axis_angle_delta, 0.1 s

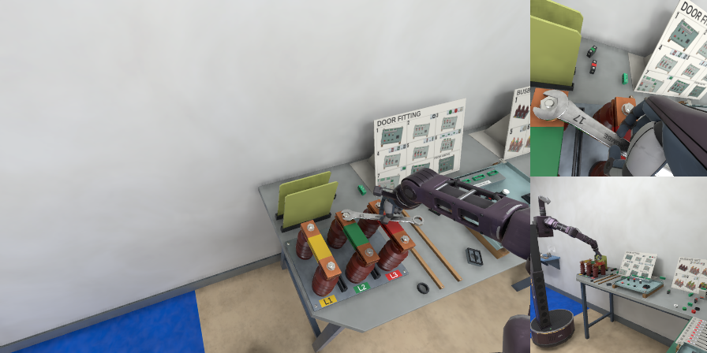R 469 -402 185, -27 20 -94, 84 -42 -33, 5, tips 14 26 91, 15 49 90, 5 38 53, -9 36 48, -18 32 46. Base. Head -9 49. Camera 128 -16 822, 65 -10 -75, -15 -99 0

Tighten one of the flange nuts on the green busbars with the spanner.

position: -0.3 0.2 -0.1; rotation: -0.10 0.07 -0.99 1.9; gripper: 0.0; thumb: 0.2 0.9 -0.5; index: 0.1 -0.7 -0.3; middle: 0.0 0.0 0.1; ring: 0.0 0.0 0.0; little: 0.1 0.0 0.0
base: 0.0 0.0 0.0
